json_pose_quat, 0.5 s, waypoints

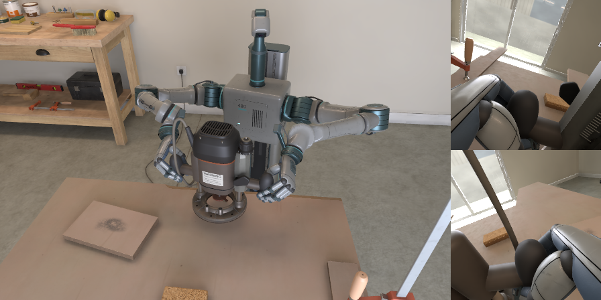R 644 -51 907, 25 75 -61, 93 -36 -6, 16, tips 11 23 121, 21 56 121, 8 53 124, -13 50 120, -28 50 106. L 633 196 914, 54 -64 -54, -78 -62 -5, 21, tips 10 -19 121, 19 -58 121, 3 -54 122, -13 -54 119, -27 -57 107. Camera 1284 368 1564, -74 -31 -60, -38 93 -2
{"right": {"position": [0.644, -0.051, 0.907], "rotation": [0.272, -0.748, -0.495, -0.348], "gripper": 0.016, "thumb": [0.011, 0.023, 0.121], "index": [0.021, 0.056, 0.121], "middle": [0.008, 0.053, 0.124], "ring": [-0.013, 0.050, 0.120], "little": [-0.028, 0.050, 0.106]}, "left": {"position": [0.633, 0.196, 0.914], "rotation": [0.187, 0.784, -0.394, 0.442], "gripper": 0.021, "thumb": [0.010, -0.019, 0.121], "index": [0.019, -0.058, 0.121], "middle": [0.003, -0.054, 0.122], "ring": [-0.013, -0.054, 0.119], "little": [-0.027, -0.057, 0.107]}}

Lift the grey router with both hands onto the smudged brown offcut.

{"right": {"position": [0.696, -0.155, 0.925], "rotation": [0.256, -0.760, -0.477, -0.359], "gripper": 0.001, "thumb": [0.019, 0.061, 0.105], "index": [0.020, 0.034, 0.112], "middle": [0.005, 0.040, 0.117], "ring": [-0.012, 0.044, 0.117], "little": [-0.028, 0.051, 0.107]}, "left": {"position": [0.694, 0.099, 0.931], "rotation": [0.196, 0.771, -0.416, 0.440], "gripper": 0.007, "thumb": [0.019, -0.055, 0.108], "index": [0.020, -0.043, 0.117], "middle": [0.004, -0.046, 0.117], "little": [-0.028, -0.057, 0.107]}}
